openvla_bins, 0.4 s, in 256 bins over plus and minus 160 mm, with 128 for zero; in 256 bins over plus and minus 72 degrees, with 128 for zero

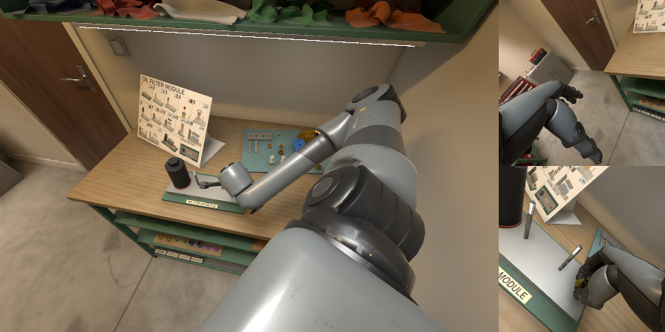R -51 84 695, -1 67 74, 4 -74 67, 15, tips 15 30 123, 25 60 123, 6 63 123, -13 41 59. L -548 210 305, 0 67 74, 74 50 -45, 96, tips 17 13 122, 29 -106 123, 6 -107 125, -18 -107 121. Base. Head -48 48. Camera 622, 0 -67 -74

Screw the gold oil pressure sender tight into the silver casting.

129 127 129 128 180 185 0 128 126 130 128 129 129 128 130 129 128 128 128 128 127 128 128 128 128 255 128 128 128 128 128 128 128 128 128 128 128 128 128 128 128 128 128
